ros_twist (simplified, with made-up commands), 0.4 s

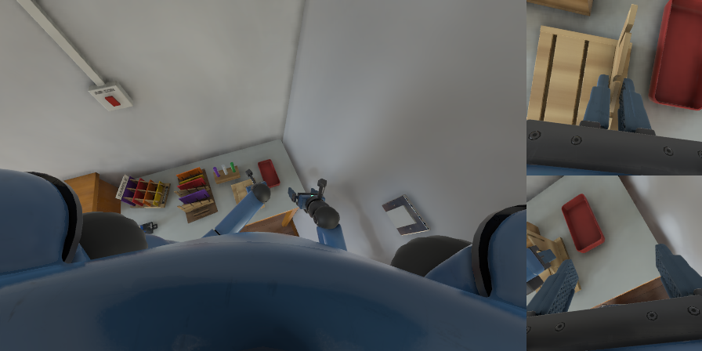R 377 -144 203, 66 19 -73, 10 -98 -16, 94. L 436 74 76, 46 20 -86, 40 -92 0, 16. Base. Camera 93 4 924, 44 3 -90, 7 -100 0

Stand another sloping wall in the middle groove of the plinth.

right_twist: {linear: {x: 0.000, y: 0.000, z: 0.000}, angular: {x: 0.00, y: 0.00, z: 0.00}}
right_gripper: {position: 0.094}
left_twist: {linear: {x: 0.000, y: 0.000, z: 0.038}, angular: {x: 0.00, y: 0.00, z: 0.00}}
left_gripper: {position: 0.016}
cmd_vel: {linear: {x: 0.000, y: 0.000}, angular: {z: 0.000}}
